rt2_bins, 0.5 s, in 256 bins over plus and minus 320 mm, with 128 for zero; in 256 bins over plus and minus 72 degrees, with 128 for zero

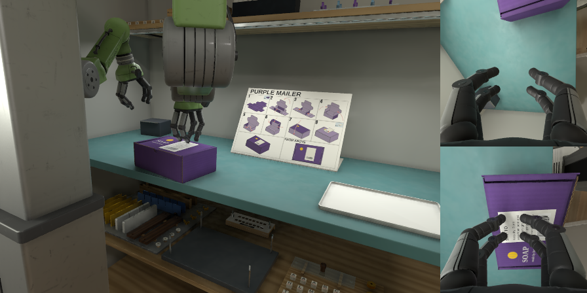R 443 72 112, -1 0 -100, -98 17 1, 23, tips 18 -20 147, 18 19 146, -18 19 147, -18 -20 147. L 489 340 205, 31 -1 -95, -89 36 -29, 50, tips 19 33 146, 18 -33 147, -18 -33 147, -18 33 146. Base. Camera -310 -454 320, 85 46 -25, 48 -88 3

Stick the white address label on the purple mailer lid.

0 106 114 127 128 128 128 210 128 128 128 128 128 128 128 128 128 128 129 127 128 128 128 128 128 128 154 128 128 128 128 128 128 128 128 128 128 128 128 128 128 128
